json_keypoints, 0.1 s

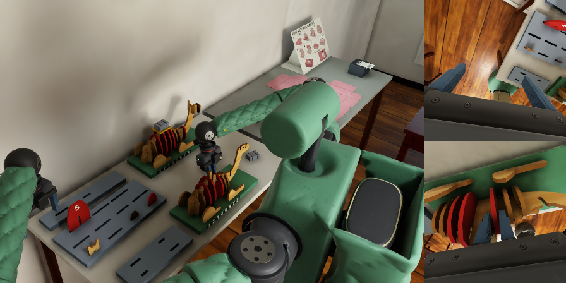R 509 -383 134, -21 4 -98, -18 -98 0, 16. L 719 306 383, 0 0 -100, 0 -100 0, 110. Base. Camera -80 812 1296, 36 -72 -59, -88 -47 4
{"right": {"points": [535.0, -388.0, 251.0, 512.8, -365.1, 133.9, 506.1, -400.6, 133.8]}, "left": {"points": [718.9, 306.3, 502.9, 718.6, 241.5, 382.8, 718.6, 371.5, 383.0]}, "base": [0.0, 0.0, 0.000]}

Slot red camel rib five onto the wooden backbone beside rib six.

{"right": {"points": [534.8, -387.0, 280.5, 512.6, -365.1, 163.2, 506.0, -400.6, 163.4]}, "left": {"points": [718.8, 306.5, 502.9, 718.6, 241.6, 382.8, 718.6, 371.6, 382.9]}}
